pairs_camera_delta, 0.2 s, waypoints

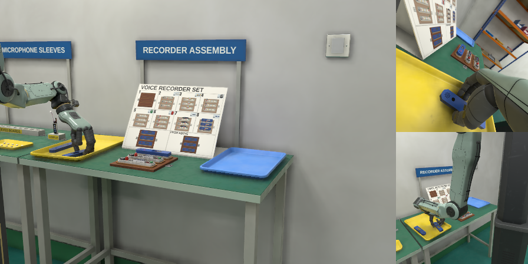R -472 72 1577, -1 98 19, 85 11 -52, 39, tips 20 27 149, 31 85 150, 8 85 150, -13 48 79. Base. Camera 399, 1 -98 -19

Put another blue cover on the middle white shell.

position x=+0 y=+1 z=+0 rotation rx=-0.3 ry=-0.5 rz=-0.3 grip=-11 thumb thumb_x=+0 thumb_y=+5 thumb_z=+0 index index_x=+0 index_y=-5 index_z=+0 middle middle_x=+0 middle_y=-5 middle_z=+0 ring ring_x=+0 ring_y=+1 ring_z=+0 | base forward=+0 left=+0 turn_left=+0.0
